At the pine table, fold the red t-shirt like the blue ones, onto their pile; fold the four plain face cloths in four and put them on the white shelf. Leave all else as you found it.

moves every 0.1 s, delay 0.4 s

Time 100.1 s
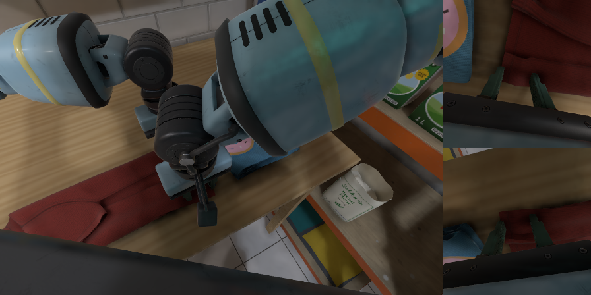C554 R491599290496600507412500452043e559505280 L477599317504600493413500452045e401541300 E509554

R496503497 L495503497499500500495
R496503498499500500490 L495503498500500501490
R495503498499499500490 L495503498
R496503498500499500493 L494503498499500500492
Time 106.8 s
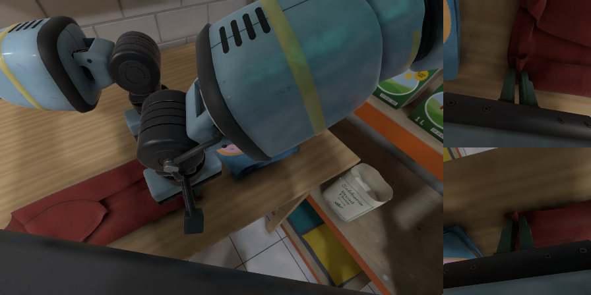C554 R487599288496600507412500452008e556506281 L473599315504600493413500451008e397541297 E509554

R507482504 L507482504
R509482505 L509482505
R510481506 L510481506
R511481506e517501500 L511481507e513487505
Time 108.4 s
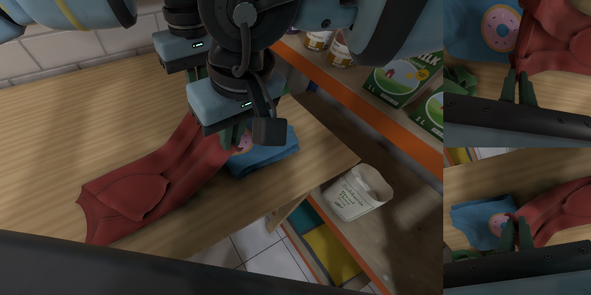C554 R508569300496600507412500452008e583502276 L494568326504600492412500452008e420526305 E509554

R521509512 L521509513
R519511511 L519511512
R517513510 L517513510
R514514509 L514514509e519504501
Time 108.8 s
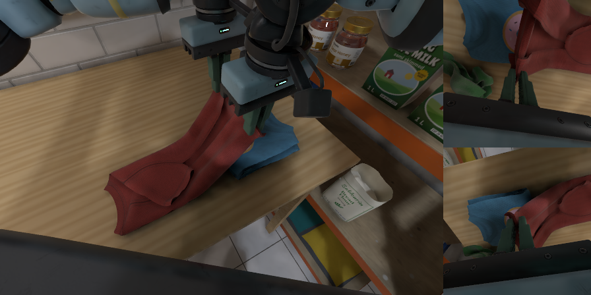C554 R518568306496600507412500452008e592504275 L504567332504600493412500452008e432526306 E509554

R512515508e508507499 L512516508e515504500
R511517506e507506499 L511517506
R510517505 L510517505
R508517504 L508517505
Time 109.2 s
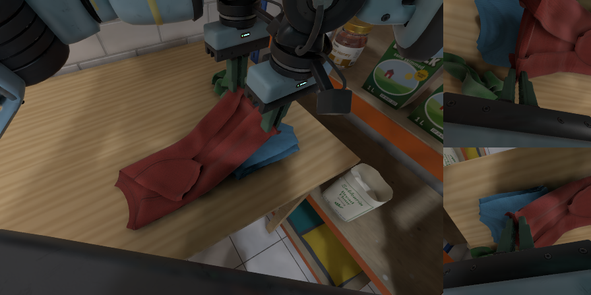C554 R527572311497600507412500452008e598508274 L513571337504600493412500452008e442528307 E509554

R506517504 L506517504
R505517503 L505517503
R505516503 L504516502
R504515502 L504515502
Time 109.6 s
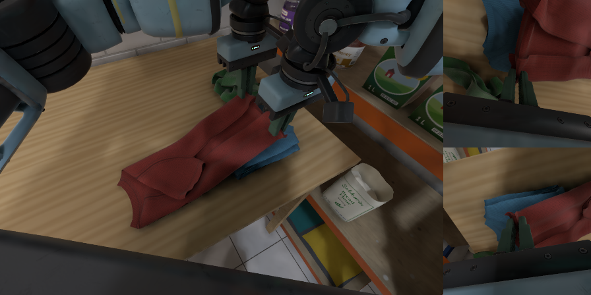C554 R531578313497600507412500452008e601511274 L517577340504600493412500452008e448531307 E509554

R502510501 L503509501
hold
hold
hold
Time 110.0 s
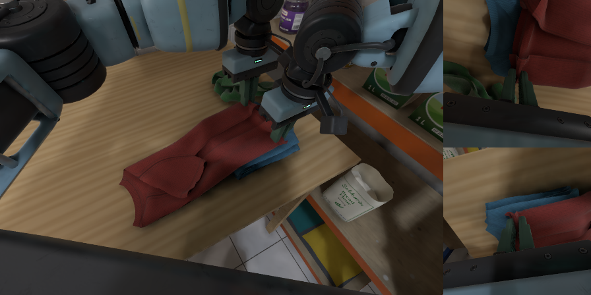C554 R534586315497600507412501452008e602515275 L520586341504600493412500452008e451535307 E509554

hold
hold
hold
hold
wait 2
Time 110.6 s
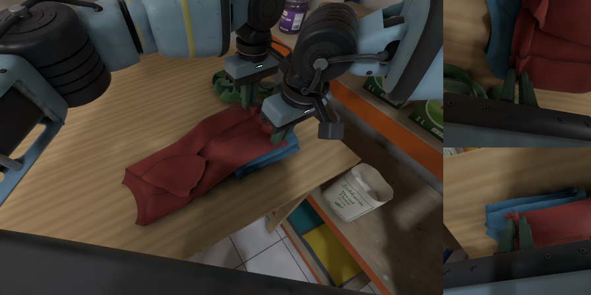C554 R535589315497600507412501452008e602517275 L521588341504600493413500452008e451536307 E509554

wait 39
R501504500 L500505500
R501507500500500501507 L500508501500500501508
R502506501 L501506501
R504505502500500500509 L503505502500500500510
R505505503 L505505503
R505505503499500499508 L505505503500500500508
R506505503 L505505503
R505504503500500500507 L505504503500500500507
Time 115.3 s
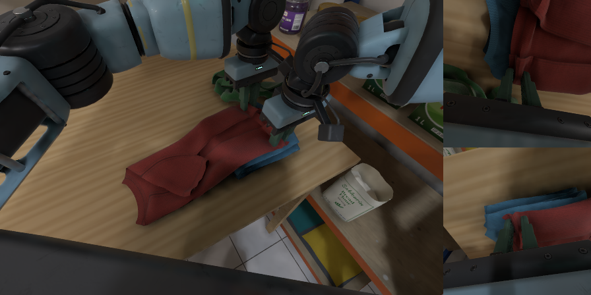C554 R535590315496600507412500452015e603518275 L521589342504600493413500451015e452537307 E509554

R506504503 L505504503500500500500
R505504502500500499507 L505504502500500500507
R506504503 L506504503
R505504503e499498500 L505504502
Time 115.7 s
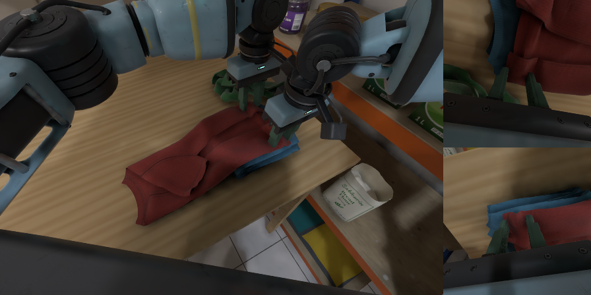C554 R536590316496600507412500452031e604518275 L522589343504600493413500452031e454537307 E509554

L504504502
R503502502 L503502502
R503494501 L502494501
R502485501 L502485501
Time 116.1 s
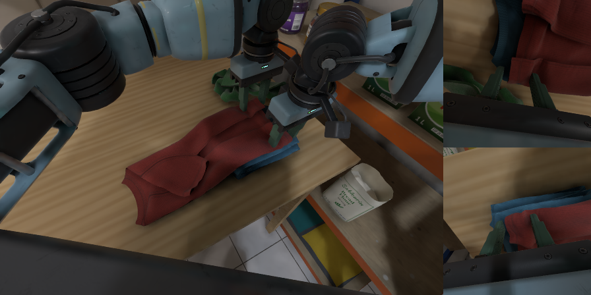C554 R538590317496600507412500452045e605518274 L524589343503600493413499451046e457537306 E509554

R500481500 L501481501
R499483499 L500484499
R496487497 L496488498e494491500
R493490494 L491490498e489491502
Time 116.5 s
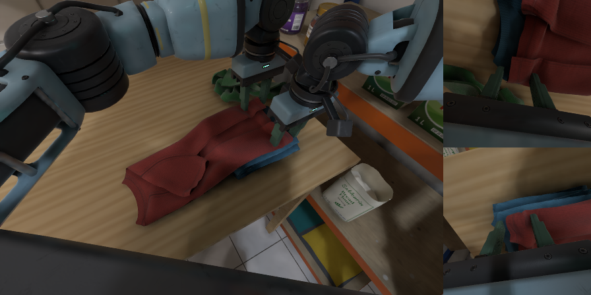C554 R539589317496600507412500452045e605517274 L524588344503600493413499451045e458537306 E509554

R487492489 L484492496e479495503
R482492485 L478494493e472495504
R478493482 L473494491
R475495479 L470496490499500500500
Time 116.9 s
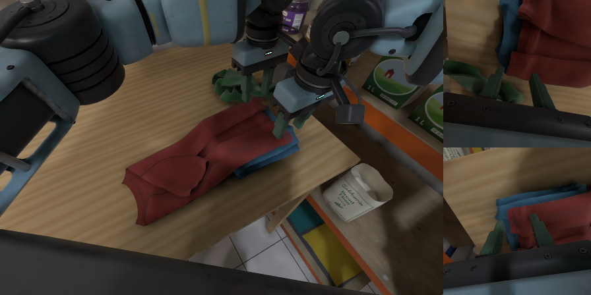C554 R538582317497600507412500452045e605514273 L524581343504600493412500452045e457533306 E509554

R474496478e483490504 L468497489
R473497478e481489504 L468498489
R474499478e481491504 L468498489
R477500480 L471499490
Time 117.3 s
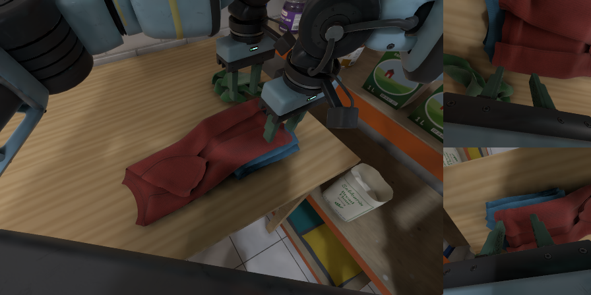C554 R531579311497600507412501452045e601511273 L515578341504600494413500452045e446530307 E509554

R486500488 L483500494
hold
hold
hold
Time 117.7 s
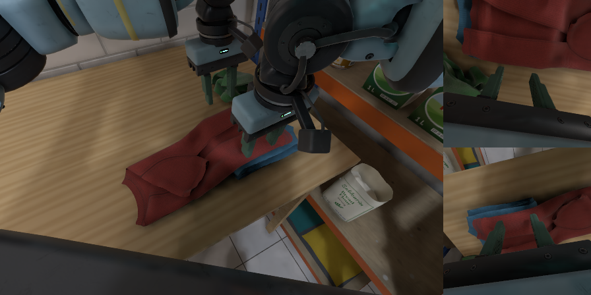C554 R519577301497600507412501452045e593507275 L501577336504600493413500452045e430530307 E509554

B500501499
L499500500 B501505493
B502513482
B503521471
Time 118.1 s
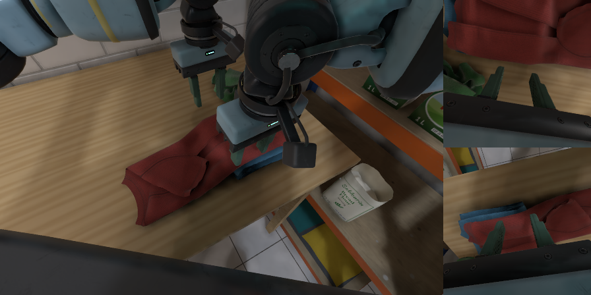C554 R516577298497600507412501452045e590506276 L497577334504600493413500452045e425530306 E509554

B503525466
B503525466
B503520472
B502513482
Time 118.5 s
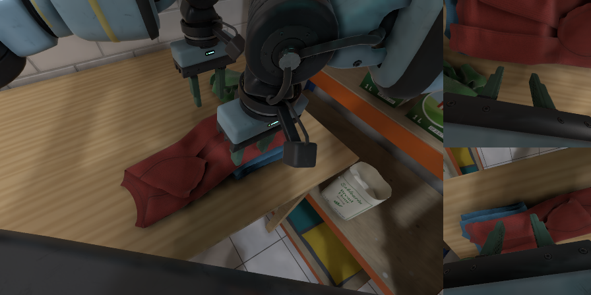C554 R515577298496600507412500452045e590506276 L496577335504600493413500452045e424531306 E509554

hold
L501500500
hold
hold
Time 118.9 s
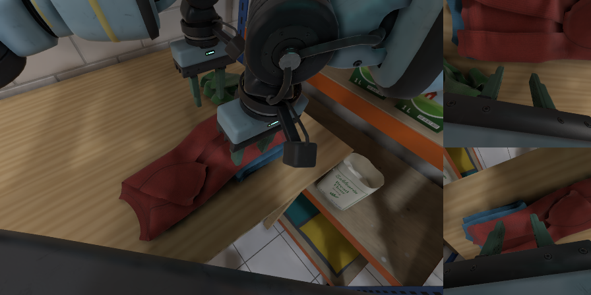C554 R516577298497600507412501452045e591506276 L497577334504600493412500452045e425530306 E509554

hold
R493500497500499500500 L494500494500499500500
R486500493499498499500 L488500487500499499500
R482501490 L485500484499498499500
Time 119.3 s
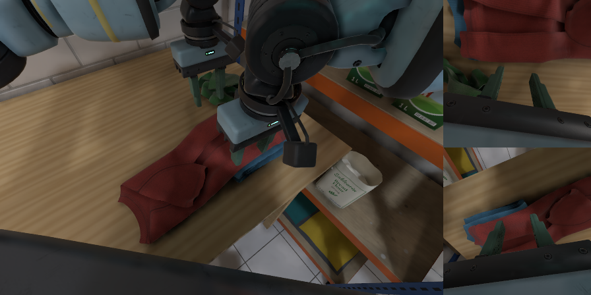C554 R516577298497600507412500452045e590506276 L496577335504600493413500452045e425531306 E509554

R482502490499498499500 L484501483499498499500
R483503490499498499500 L484502483499498499500
R482503490499498499500 L484503482499498499500
R480504489499498499500 L483503481499498499500
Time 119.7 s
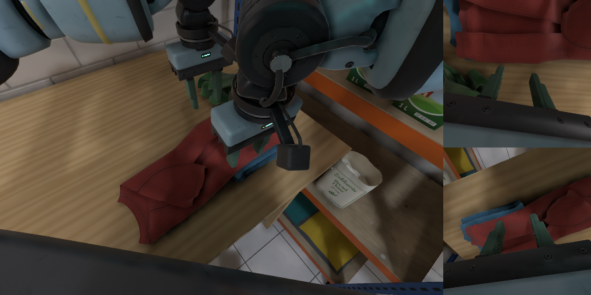C554 R513577297497600507413501451045e588506277 L494577332504600493413500451045e421531306 E509554

R479504489499497499500e477498503 L482503481499498499500e476500491
R479505489499497499500 L481503481499498499500
R479506488499497498497 L480504480499497499497
R479507487499497498500 L480506479499497499500
